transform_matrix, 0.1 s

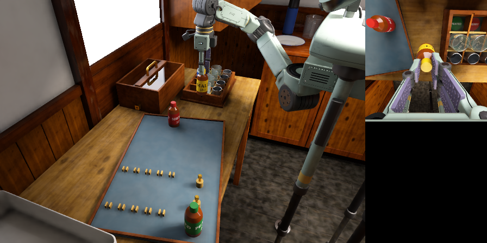R 590 99 212, -1 1 -100, 22 -97 -1, 20. Base. Camera 120 952 665, 45 -67 -59, -83 -55 -1
matrix: 0.975 0.223 -0.007 0.590 0.223 -0.975 0.005 0.099 -0.006 -0.007 -1.000 0.212; gripper: 0.020
base: 0.000 0.000 0.000

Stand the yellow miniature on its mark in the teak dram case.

matrix: 0.975 0.222 -0.004 0.617 0.222 -0.975 0.000 0.054 -0.004 -0.001 -1.000 0.222; gripper: 0.014
